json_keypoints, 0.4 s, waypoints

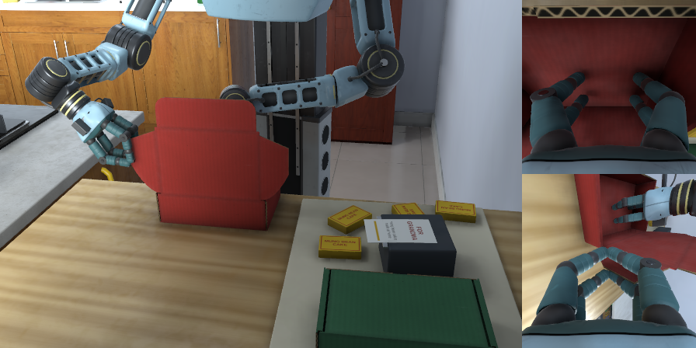R 508 -89 147, -17 68 -71, -18 69 70, 0, tips 18 -8 129, 19 4 128, -19 6 129, -19 -6 129. L 408 91 21, 20 5 -98, -24 97 0, 63, tips 19 40 131, 19 -40 131, -19 -39 131, -19 40 131. Base. Camera 1336 633 616, -80 -41 -44, -44 90 -3
{"right": {"points": [528.5, -170.4, 232.5, 509.7, -95.4, 140.1, 506.2, -81.6, 154.2], "thumb": [18.3, -7.9, 129.4], "index": [18.6, 4.5, 128.3], "middle": [-18.6, 5.8, 129.1], "ring": [-18.6, -6.2, 128.8]}, "left": {"points": [384.7, 85.5, 139.0, 398.4, 131.8, 21.5, 418.2, 50.8, 21.5], "thumb": [18.8, 39.7, 131.2], "index": [18.6, -40.0, 131.2], "middle": [-18.6, -39.5, 131.3], "ring": [-18.6, 40.1, 131.4]}, "base": [0.0, 0.0, 0.000]}

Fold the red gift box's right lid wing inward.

{"right": {"points": [503.8, -175.8, 229.2, 485.1, -101.9, 135.8, 481.0, -85.5, 152.6], "thumb": [18.3, -10.5, 131.0], "index": [18.6, 9.8, 130.5], "middle": [-18.6, 9.3, 130.9], "ring": [-18.6, -10.1, 130.7]}, "left": {"points": [382.1, 86.1, 128.9, 396.0, 133.4, 11.3, 417.2, 49.8, 11.8], "thumb": [20.2, 39.1, 131.9], "index": [18.6, -43.1, 132.0], "middle": [-18.6, -39.8, 131.3], "ring": [-18.6, 40.4, 131.4]}, "base": [0.0, -0.1, 0.000]}
